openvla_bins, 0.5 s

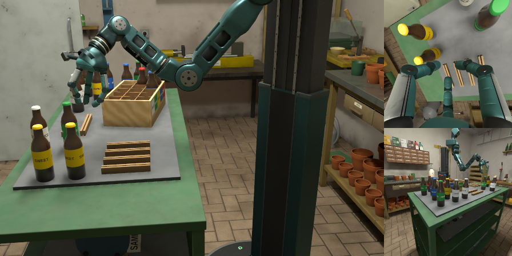R -320 -83 1190, -19 97 15, 67 1 74, 36, tips 0 -26 152, 22 13 152, -23 13 152. Base. Camera 1422, -1 -93 -36

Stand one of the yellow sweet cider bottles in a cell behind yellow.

109 158 64 126 101 117 62 128 128 128 128 128 128 128 128 128 128 128 128
